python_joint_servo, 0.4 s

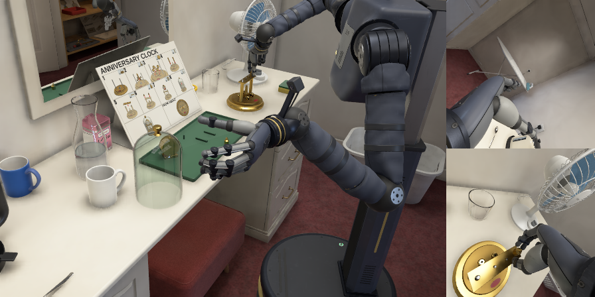R joints 62 89 -89 120 41 -84 122, 373 -510 136, 0 0 -100, 20 -98 0, 24, tips 15 28 124, 23 67 126, 6 67 126, -10 40 66, -21 40 59. L joints -10 25 33 130 -20 -53 138, 447 562 390, 97 20 12, 19 -98 10, 96, tips 15 12 123, 21 -106 124, 4 -106 125, -13 -107 122, -28 -104 102. Torso joints 736. Camera 373 1229 762, 5 -86 -51, -99 -9 5
right.servo_j([1.078, 1.549, -1.559, 2.096, 0.713, -1.473, 2.129])
right.gripper.move(0.024)
right.move_thumb(0.015, 0.028, 0.124)
right.move_index(0.023, 0.067, 0.126)
right.move_middle(0.006, 0.067, 0.126)
right.move_ring(-0.010, 0.040, 0.066)
right.move_little(-0.021, 0.040, 0.059)
left.servo_j([-0.173, 0.431, 0.576, 2.275, -0.348, -0.923, 2.405])
left.gripper.move(0.096)
left.move_thumb(0.015, 0.012, 0.123)
left.move_index(0.021, -0.106, 0.124)
left.move_middle(0.004, -0.106, 0.125)
left.move_ring(-0.013, -0.107, 0.122)
left.move_little(-0.028, -0.104, 0.102)
torso.move(0.736)

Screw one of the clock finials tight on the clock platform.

right.servo_j([1.038, 1.787, -1.619, 2.122, 0.581, -0.783, 1.456])
right.move_index(0.024, 0.066, 0.126)
right.move_little(-0.022, 0.040, 0.059)
left.servo_j([-0.170, 0.436, 0.576, 2.277, -0.344, -0.930, 2.402])
torso.move(0.734)
